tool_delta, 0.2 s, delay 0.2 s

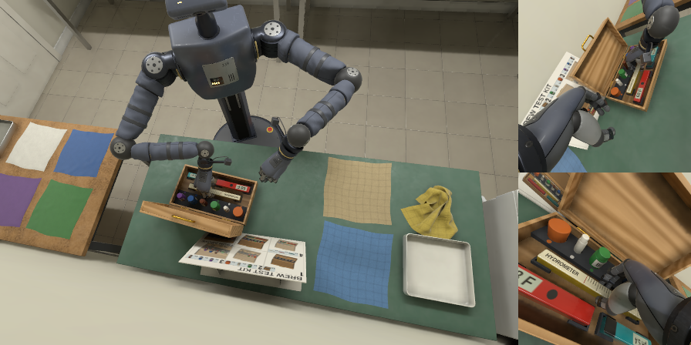R -329 1132 346, 0 100 -8, -27 -8 -96, 17, tips 15 31 125, 24 62 126, 6 63 125, -10 43 56, -22 42 51. L -44 932 349, 0 100 0, 82 0 57, 32, tips 15 -23 124, 23 -70 126, 6 -70 125, -10 -40 66, -21 -39 60. Base. Camera 1960, -9 93 35, 100 10 0

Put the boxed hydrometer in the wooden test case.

R500499501500500500509t500495500i500505500m500505500r500500500l500500500 L500500500500500500501t500500500i500500500m500500500r500500500l500500500 B500500500
